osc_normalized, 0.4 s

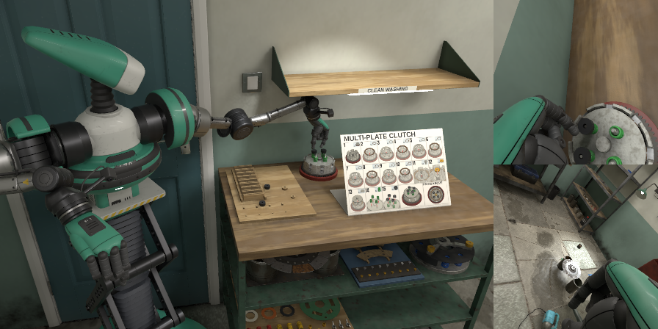R 485 -202 278, 13 2 -99, 97 21 13, 5, tips 15 32 125, 16 61 126, 7 43 74, -10 40 66, -21 39 59. L 122 874 126, -1 -21 -98, -1 -98 21, 26, tips 15 -19 124, 15 -75 125, 6 -43 74, -10 -40 66, -21 -39 59. Base. Camera 1076 -389 801, -67 59 -44, 66 75 0

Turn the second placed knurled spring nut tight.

[0.000, 0.000, 0.000, 0.000, 0.000, 0.000, 0.89, 0.000, 0.000, 0.000, 0.000, 0.000, 0.000, 0.000, 0.000, 0.000, 0.000, 0.000, 0.000, 0.000, 0.000, 0.000, 0.026, 0.039, -0.070, 0.000, 0.000, 0.000, 0.47, 0.000, 0.000, 0.000, 0.000, 0.000, 0.000, 0.000, 0.000, 0.000, 0.000, 0.000, 0.000, 0.000, 0.000, 0.000, 0.000, -0.001, 0.002]
